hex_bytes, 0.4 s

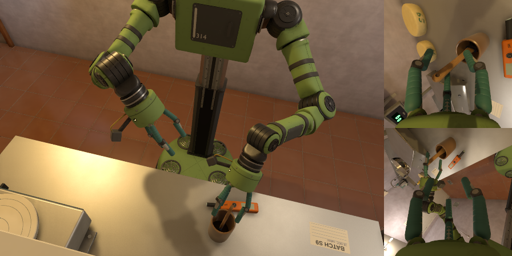R -19 561 389, 55 78 -28, -72 62 31, 62. L 134 704 266, -34 77 -54, -6 55 83, 67. Camera 883, 5 79 62, 100 -6 0

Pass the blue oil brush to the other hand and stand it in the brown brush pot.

80080080080080080063D7F98036577FA8037FC000
